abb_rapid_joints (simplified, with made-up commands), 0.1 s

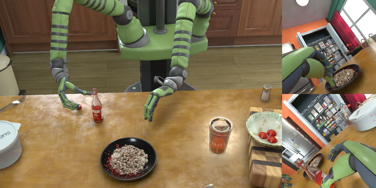R joints 43 31 1 105 105 51 -76, 666 -477 99, 56 78 -29, 81 -58 0, 86, tips 15 -9 143, 23 92 144, 6 91 144. L joints -38 67 -27 75 -23 -37 24, 840 -198 102, 57 -44 -69, -54 43 -72, 18, tips 15 -24 147, 23 -57 144, 6 -57 144. Torso joints 366. Camera 1958 -346 1139, -77 8 -63, 13 99 -3
T_ROB_R: MoveAbsJ [42.6,30.9,0.8,105.5,105.0,51.1,-76.2], v10, fine, tool0;
T_ROB_R: g_MoveTo 85.7;
T_ROB_R: Set_thumb [14.9,-9.2,142.9];
T_ROB_R: Set_index [23.0,91.6,143.8];
T_ROB_R: Set_middle [6.1,91.3,143.9];
T_ROB_L: MoveAbsJ [-38.3,67.0,-26.9,74.6,-23.3,-37.2,23.9], v10, fine, tool0;
T_ROB_L: g_MoveTo 18.1;
T_ROB_L: Set_thumb [14.9,-24.1,146.5];
T_ROB_L: Set_index [23.4,-57.0,144.0];
T_ROB_L: Set_middle [6.3,-57.4,144.0];
Set_torso [365.9];

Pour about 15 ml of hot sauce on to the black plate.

T_ROB_R: MoveAbsJ [43.0,30.3,0.6,105.3,103.9,51.4,-75.0], v60, fine, tool0;
T_ROB_R: g_MoveTo 85.9;
T_ROB_R: Set_thumb [15.0,-8.9,143.0];
T_ROB_R: Set_index [23.0,92.1,143.6];
T_ROB_R: Set_middle [6.0,91.8,144.0];
T_ROB_L: MoveAbsJ [-38.5,66.1,-26.8,75.4,-23.8,-37.0,24.1], v50, fine, tool0;
T_ROB_L: Set_thumb [14.9,-23.5,146.5];
T_ROB_L: Set_index [23.4,-56.6,144.0];
T_ROB_L: Set_middle [6.3,-56.6,144.0];
